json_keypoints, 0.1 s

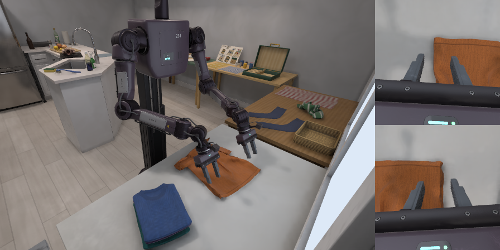R 582 -160 79, 53 -5 -85, -8 -100 0, 46. L 619 116 79, 53 -5 -85, -9 -100 0, 46. Base. Camera 901 -661 691, -60 62 -51, 71 71 2
{"right": {"points": [518.8, -155.0, 180.6, 584.7, -127.4, 78.6, 579.2, -193.5, 78.7]}, "left": {"points": [555.8, 121.7, 180.8, 616.0, 83.2, 78.8, 621.9, 149.4, 78.9]}, "base": [0.0, 0.0, 0.000]}

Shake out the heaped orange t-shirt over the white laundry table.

{"right": {"points": [527.9, -156.8, 171.6, 594.3, -129.2, 70.0, 588.8, -195.2, 70.1]}, "left": {"points": [564.4, 119.6, 172.5, 624.7, 80.8, 70.8, 630.1, 147.0, 70.3]}, "base": [-0.1, 0.0, 0.000]}
